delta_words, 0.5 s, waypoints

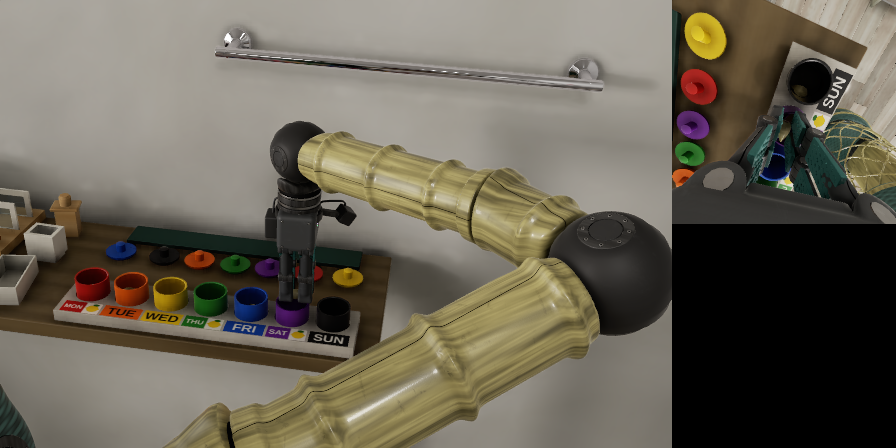R -30 643 940, 0 100 0, -7 0 -100, 14. Camera 714, 2 49 87, 100 -5 0

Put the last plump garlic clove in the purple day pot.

R right 0 tipaway 1 open 14
